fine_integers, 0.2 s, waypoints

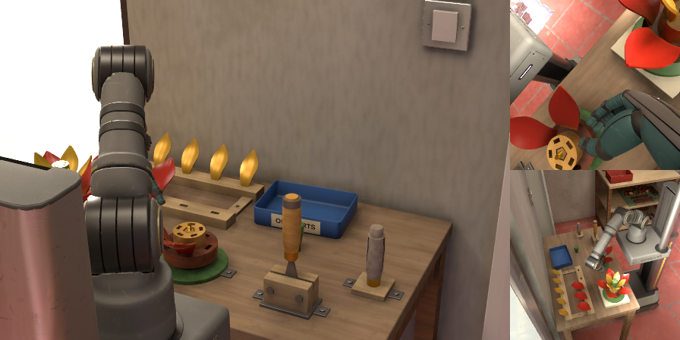R 378 167 897, -25 -88 -41, -31 47 -83, 17, tips 12 24 104, 18 54 105, 4 54 104. Base. Camera -697 -588 1592, 80 41 -43, 45 -89 -1
37762,16652,89708,1873,-23486,14336,1723,1215,2442,10391,1786,5418,10471,400,5432,10447,0,0,0

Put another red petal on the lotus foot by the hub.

38934,16556,92031,-2481,-22172,12466,1961,1222,2359,10478,1784,5480,10470,300,5563,10470,-9,-5,1
